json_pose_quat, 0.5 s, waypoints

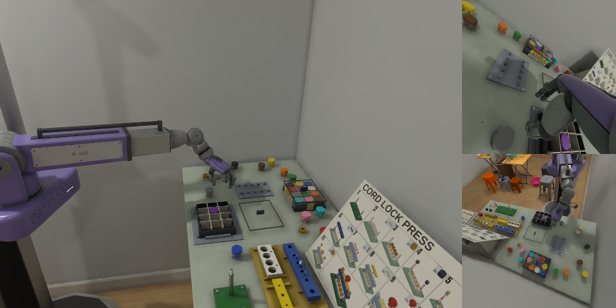R 653 352 882, 1 -3 -100, 100 -6 1, 53, tips 15 13 122, 24 81 123, 6 82 123, -9 31 78, -18 32 70. Base. Camera 823 -731 1539, -11 90 -43, 99 13 1
{"arm": {"position": [0.653, 0.352, 0.882], "rotation": [0.016, 0.726, 0.687, -0.007], "gripper": 0.053, "thumb": [0.015, 0.013, 0.122], "index": [0.024, 0.081, 0.123], "middle": [0.006, 0.082, 0.123], "ring": [-0.009, 0.031, 0.078], "little": [-0.018, 0.032, 0.070]}, "base": [0.000, 0.000, 0.000]}

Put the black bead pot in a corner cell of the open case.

{"arm": {"position": [0.665, 0.549, 0.878], "rotation": [0.005, 0.483, 0.876, 0.001], "gripper": 0.054, "index": [0.024, 0.082, 0.123], "middle": [0.006, 0.082, 0.122], "ring": [-0.009, 0.031, 0.077], "little": [-0.018, 0.032, 0.071]}}
